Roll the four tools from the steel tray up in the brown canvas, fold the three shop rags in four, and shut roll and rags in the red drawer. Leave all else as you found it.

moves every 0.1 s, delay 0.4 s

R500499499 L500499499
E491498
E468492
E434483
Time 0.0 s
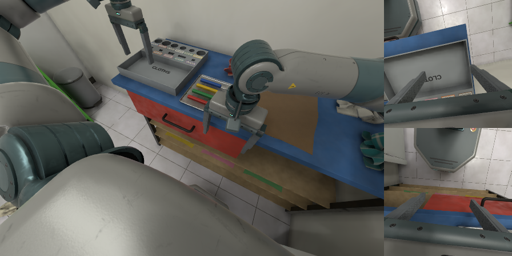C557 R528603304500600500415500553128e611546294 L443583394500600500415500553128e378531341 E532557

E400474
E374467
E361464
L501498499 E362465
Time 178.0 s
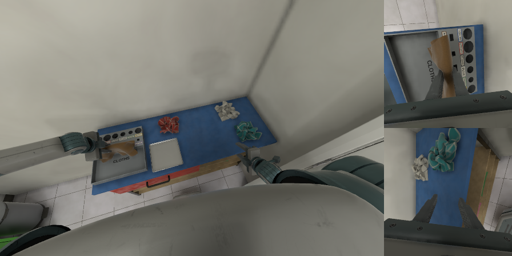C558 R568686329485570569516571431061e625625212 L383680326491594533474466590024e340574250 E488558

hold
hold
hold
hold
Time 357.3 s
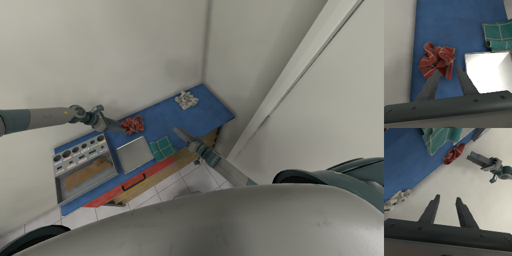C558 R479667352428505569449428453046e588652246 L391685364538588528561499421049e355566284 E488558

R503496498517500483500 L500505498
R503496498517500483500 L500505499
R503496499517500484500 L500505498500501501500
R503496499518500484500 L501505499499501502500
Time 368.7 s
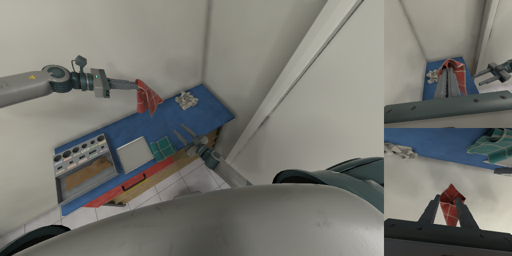C558 R481665352431504572428500431046e586653242 L441608373578547542548499412003e347552274 E488558

hold
hold
hold
hold
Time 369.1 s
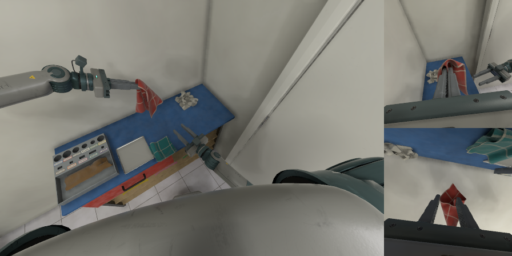C558 R481665352431504572428500431046e586653242 L441608373578547542548499412003e347552274 E488558

hold
hold
hold
hold
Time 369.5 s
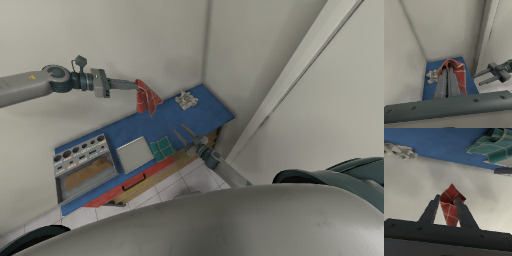C558 R481665352431504572428500431046e586653242 L441608373578547542548499412003e347552274 E488558

hold
hold
hold
hold
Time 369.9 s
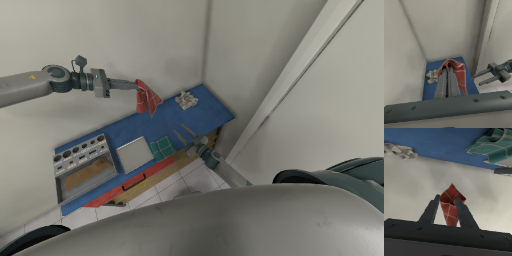C558 R481665352431504572428500431046e586653242 L441608373578547542548499412003e347552274 E488558

hold
hold
hold
R491493498501506500500e476507487
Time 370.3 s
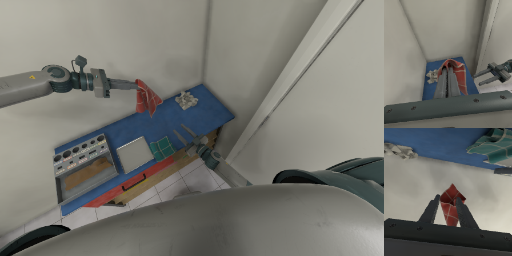C558 R481665352431504572428500431046e586653242 L441608373578547542548499412003e347552274 E488558

R480487497502512501500e450510472
R470481495502516501500e422509456
R469479496502518501500e409502450
R477484496e429498463 L500499498
R488491498501508500500e461498482
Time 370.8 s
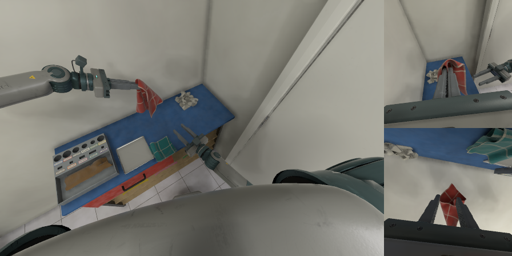C558 R480665352432504573427500432046e585653241 L441608373578547542548499412003e347552274 E488558

Re492500500
Re511503513
R502499500e521504521
Re528504529
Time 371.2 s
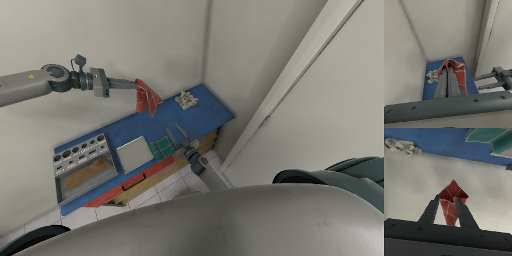C558 R471659351444501583417500444046e562654228 L441607373578547542548499412003e347551274 E488558

R499498499500501500503e530503534
R491493498501505501500e506502521
R482488496501511501500e473501503
R473483495502515501500
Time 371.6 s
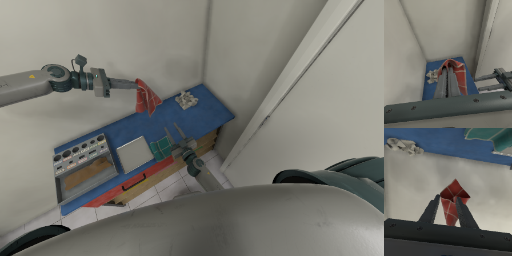C558 R470658351447501585415501447046e561654229 L441607373578547542548499412003e347551274 E488558

R469480494502517501500
R476484495502514501500e453497494
R486489496e479500508
Re502503520
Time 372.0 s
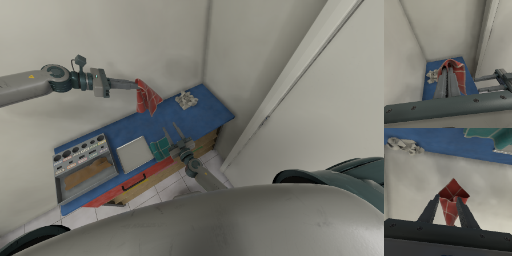C558 R468657351451501587413501451049e565655235 L441607372578547542548499412003e347551274 E488558

R494494498500505500500e497502519
R486489497500509500500e478499516
R482487496501510500500e472498516
R485489496501508501500e484500524
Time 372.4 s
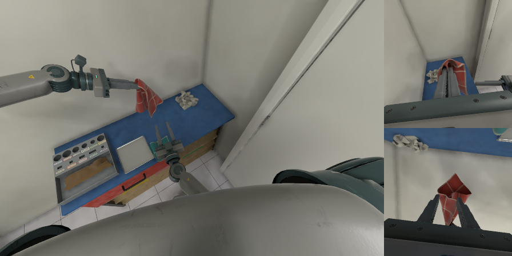C558 R460652349465498594406501465049e551655233 L441607373578547542548499412003e348551274 E488558

R492494497e501503533
Re513504539
R501499500500501500500e514502540
R493494498500505500500e491499528
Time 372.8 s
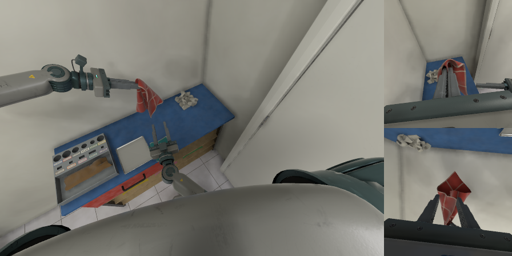C558 R456650349472498596404500472049e546655237 L441607372578547542548499412003e347551274 E488558

R484489496501510500500e468495519
R481487495501510500500e463494511
hold
hold
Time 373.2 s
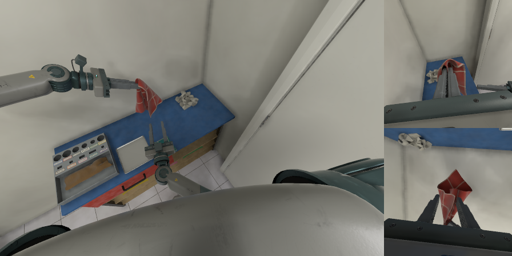C558 R454648348476497597403500476049e548656248 L441607373578547542548499412003e347551274 E488558

hold
hold
hold
hold
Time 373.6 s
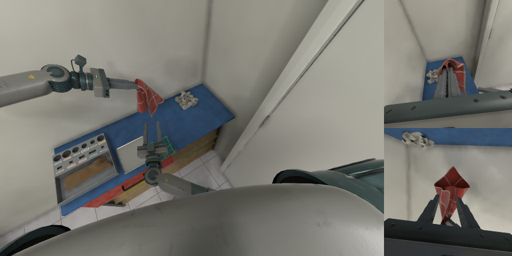C558 R449646347484496599401500484049e540654253 L441607372578547542548499412003e348551274 E488558

hold
hold
hold
hold
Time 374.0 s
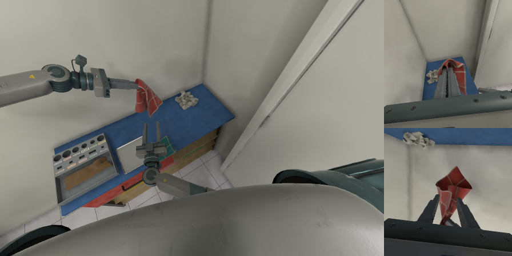C558 R449646347485496599401500485049e539654253 L441607372578547542548499412003e347551274 E488558

hold
hold
hold
hold
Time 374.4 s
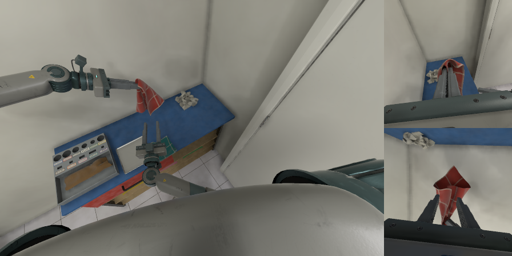C558 R449646347485496599401500485049e540654253 L441607372578547542548499412003e347551274 E488558

R501499499
hold
hold
hold
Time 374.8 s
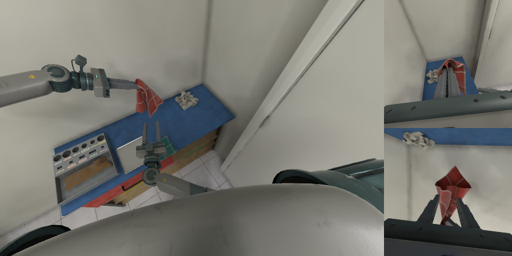C558 R449646347485496599401500485049e539654253 L441607372578547542548499412003e347551274 E488558

hold
hold
hold
hold
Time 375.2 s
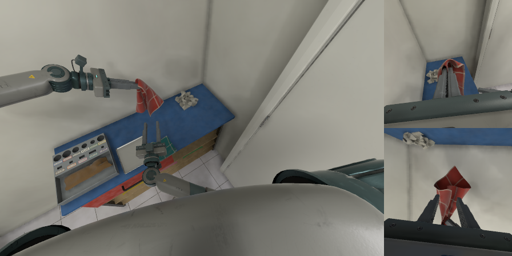C558 R449646347485496599401500485049e539654253 L441607372578547542548499412003e347551274 E488558

hold
hold
hold
hold
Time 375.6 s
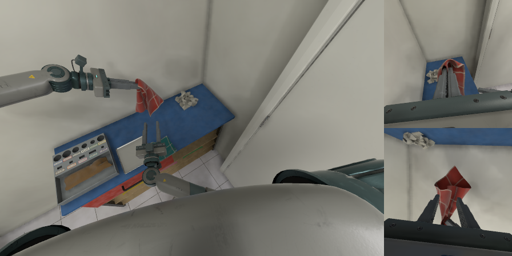C558 R449646347485496599401500485049e539654253 L441607372578547542548499412003e347551274 E488558

hold
hold
hold
hold
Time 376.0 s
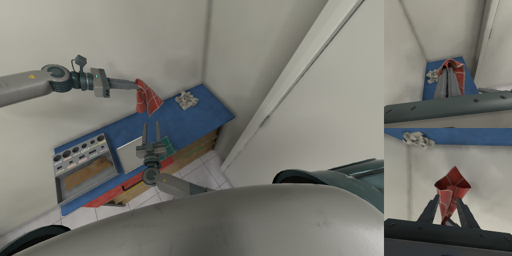C558 R449646347485496599401500485049e539654253 L441607372578547542548499412003e347551274 E488558

hold
hold
hold
hold
R500500507500502500500
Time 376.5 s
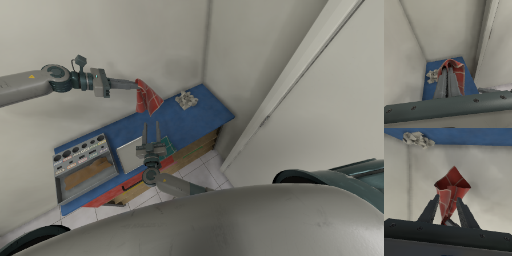C558 R449646347485496599401500485049e539654253 L441607372578547542548499412003e347551274 E488558

R498501514500503501500e490497518
R498501514e493497527
Re499497532
R500500504500501500497e504497531
R500500506500501500497e500497528
R499500512500502500500e493495523
R497501519500503500500e487493524
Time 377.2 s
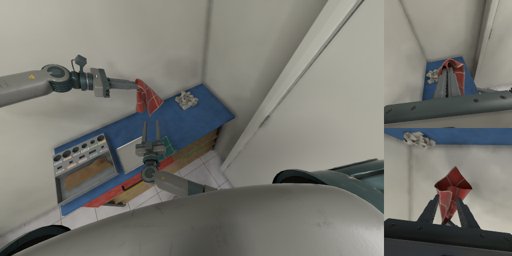C558 R448646350487496599401500487049e538654257 L441607373578547542548499412003e347551274 E488558

R495501523500504500500e484491529
R496501520500504500500e487490533
R498501513e493491533
Re499492531
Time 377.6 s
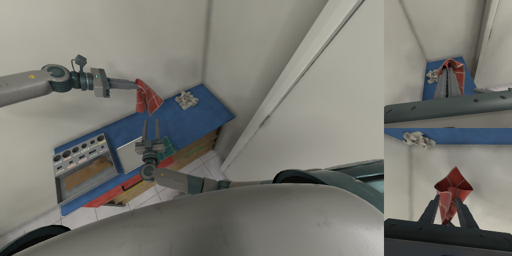C558 R448646352489496599401500489046e538653265 L441607372578547542548499412003e347551274 E488558

R501500504499501500497e500492527
R500500510499502500497e494492522
R498501514e489492517
R498500513500502500500
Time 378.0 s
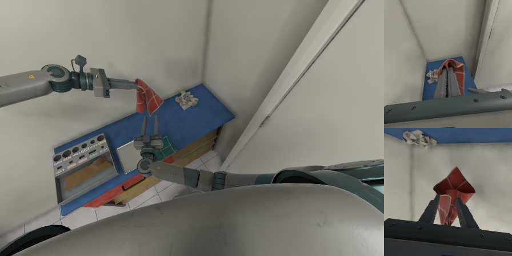C558 R446647359493496600400500493046e535650274 L441607372578547542548499412003e348551274 E488558

hold
hold
R501499500500500500486
hold
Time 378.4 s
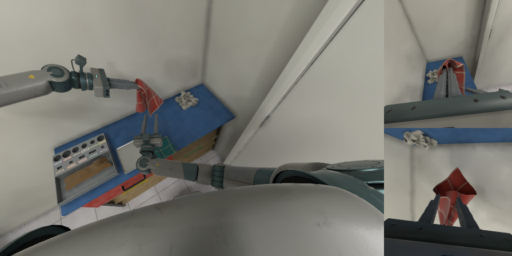C558 R446647362494496600400500494046e534648281 L441607372578547542548499412003e347551274 E488558

R501499499500500500486
hold
R501499499500500500485
hold
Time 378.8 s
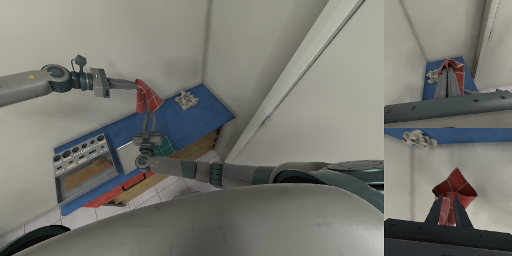C558 R445648363495496600400500495029e533647282 L441607372578547542548499412003e347551273 E488558

hold
R502499499
hold
hold
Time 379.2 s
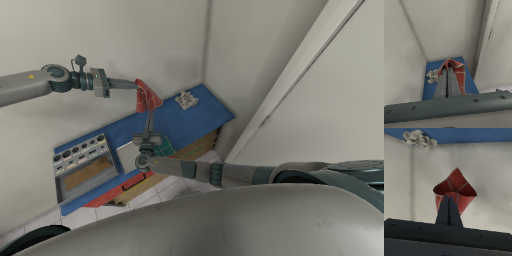C558 R445648364495497600400500495002e532647282 L441607372578547542548499412003e347551274 E488558

hold
hold
hold
hold
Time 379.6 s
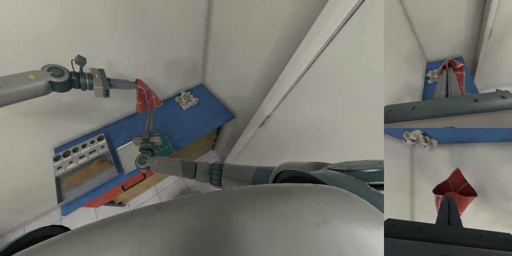C558 R445648363495497600400500495002e533647282 L441607372578547542548499412003e347551274 E488558

hold
hold
hold
hold
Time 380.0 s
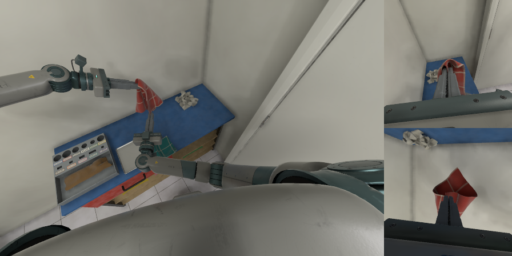C558 R445648363495497600400500495002e533647282 L441607372578547542548499412003e347551274 E488558

hold
hold
hold
R506490504497497500500 L496501497500499500500
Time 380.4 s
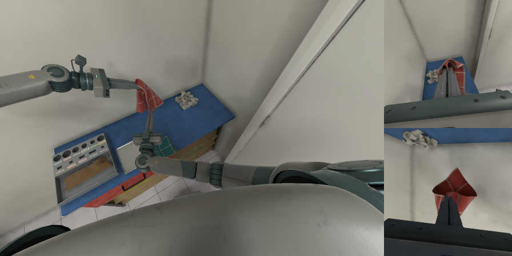C558 R445648363495497600400500495002e533647282 L441607372578547542548499412003e347551274 E488558

R511481508494494499500 L490503496500497500500
R516474512492491499500 L485505494500496500500
R518470512492489499500 L483506493500496500500
R518469512492489499500e536498522 L482506493500496500500
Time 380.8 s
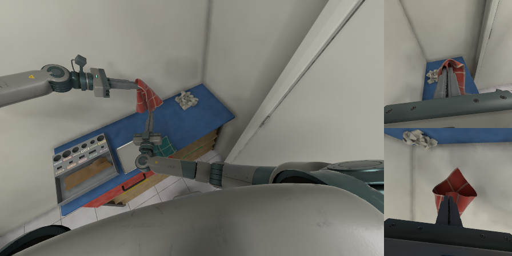C558 R445648363495497600400500495002e533647282 L441607372578547542548499412003e347551274 E488558

R518469512491488499500 L482507493500496501500
R518469513491489499500 L481507494500496501500
R518468513491489498500 L482508494500496500500
R514466513491490498500 L486512496
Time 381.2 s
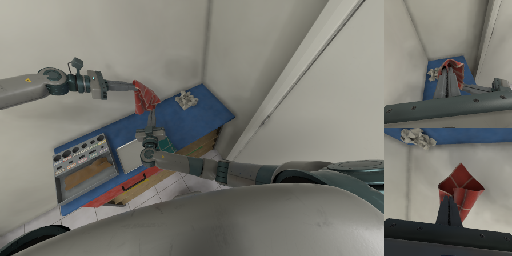C558 R449642367488504599401500488002e541648285 L437609371576547545551499414003e346552270 E488558

R510462513491491497500e513483534 L490516498501498499500
R506460514491492497500e505480537 L493520499501499499500
R505459515491492497500e501477540 L495522500501499498500
R504459514491492497500e499476539 L496523500501499498500
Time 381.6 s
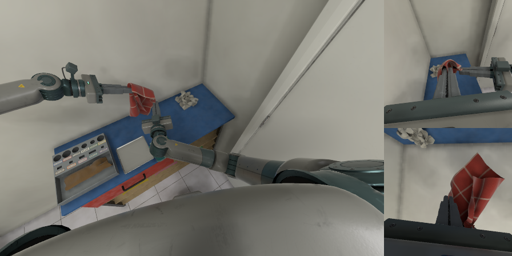C558 R454633371476514596403500476002e551647292 L431611369574547548555499416003e343553265 E488558

R504458514491492497500e497474539 L496523501502499498500
R504458513491492497500e495472539 L496523501502500498500
R505460513492493497500e495471538 L496522500502500498511
R504468509494495497500e495477529 L494516499
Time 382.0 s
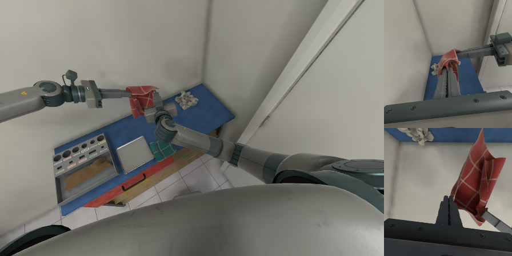C558 R457621376468524592406500467002e554641303 L428617369574546549556498417003e343558263 E488558

R503479505496497498500 L494509496501500499522
R502487501 L492503495
R501491499 L492499494500500500513
R502493499499500500500 L492499493
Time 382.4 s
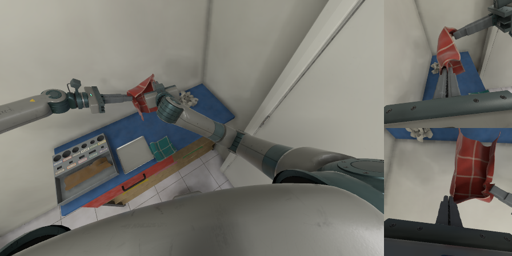C558 R457609380462534586409500460002e553633314 L426624370575543550556498417005e343565262 E488558

R502493499 L493500493
R502493500499500500500 L494511494501500499500
R502493500 L495522494502500497500
R502493500 L496531493503500496500
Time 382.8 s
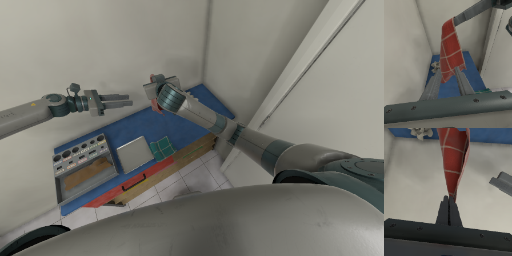C558 R458603381460538584410500457002e552629319 L424627369575542550556499417040e343568260 E488558

R502493500499500499500 L496536493503500495504
R502492499 L497537493503500495500e509535495
R503492499 L497538493503500495500e510535496
R503492500 L497537493504499496500
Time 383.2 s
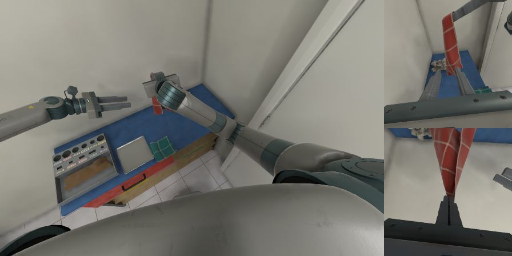C558 R458602382460539583410500457002e551628320 L421629367576541550556499417040e343570258 E488558

R504493500 L498538493504499496500
R503492500 L497538493504499495500
R503492500 L497536493503500495503
R502494499499500500500 L498526494
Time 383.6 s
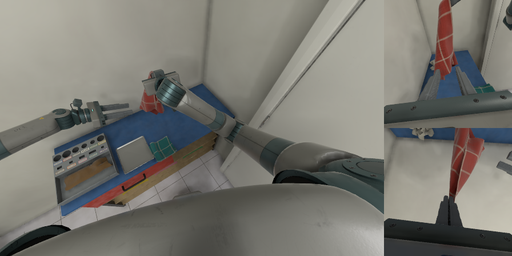C558 R458600382461540583410500457002e550627321 L420641365578536551556498417044e345581256 E488558

hold
R502498499 L501505498
hold
hold
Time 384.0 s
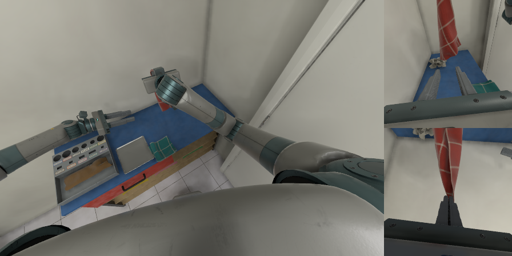C558 R459597382461540583410500457002e549626322 L419653363579530553556498417047e349592254 E488558

hold
hold
hold
hold
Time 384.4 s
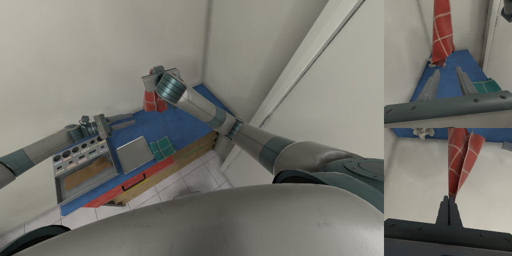C558 R459597382461541583410500457002e549625323 L418657362580528553556498417047e350596253 E488558

hold
hold
hold
hold
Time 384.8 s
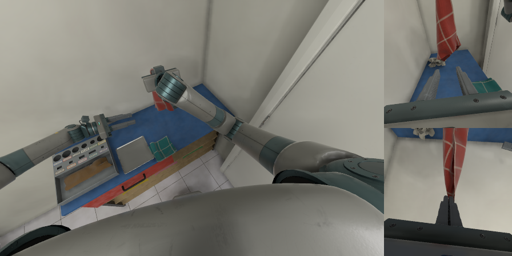C558 R459597382461541583410500457002e549625323 L418657363580528553556498417047e350596253 E488558

hold
hold
hold
hold
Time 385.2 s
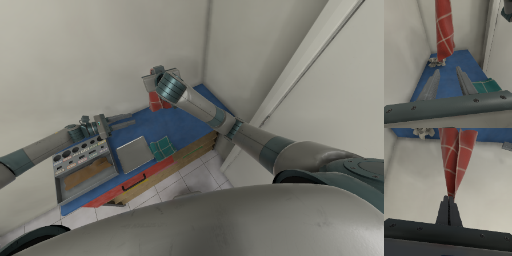C558 R459597382461541583410500457002e549625323 L418657363580528553556498417047e350596253 E488558

hold
hold
hold
hold
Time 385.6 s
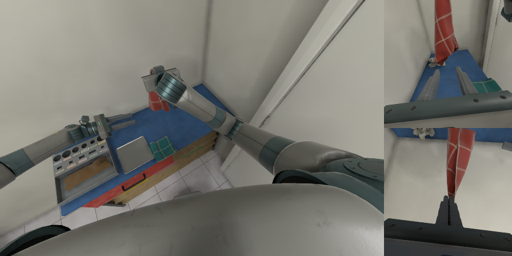C558 R459597382461541583410500457002e549625323 L418657363580528553556498417047e350596253 E488558

hold
hold
hold
hold
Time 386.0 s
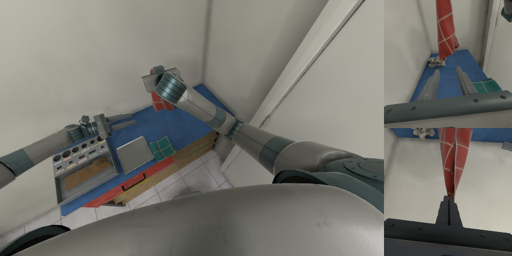C558 R459597382461541583410500457002e549625323 L418657363580528553556498417047e350596253 E488558

hold
hold
hold
hold
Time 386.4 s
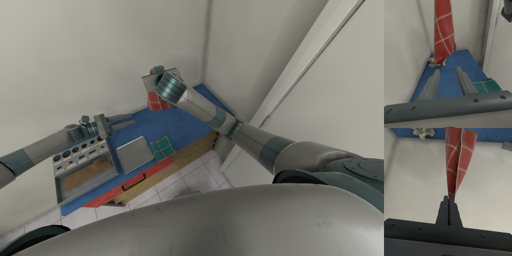C558 R459597382461541583410500457002e549625323 L418657363580528553556498417047e350596253 E488558

hold
hold
hold
hold
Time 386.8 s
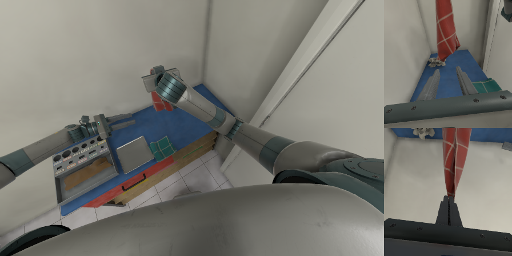C558 R459597382461541583410500457002e549625323 L418657363580528553556498417047e350596253 E488558

hold
hold
hold
hold
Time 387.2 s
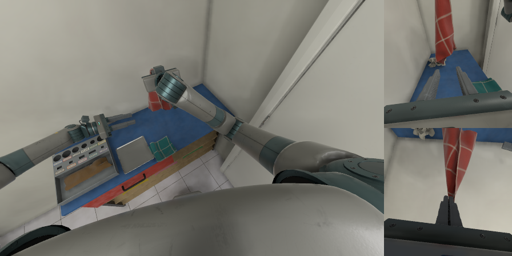C558 R459597382461541583410500457002e549625323 L418657363580528553556498417047e350596253 E488558

hold
hold
hold
hold
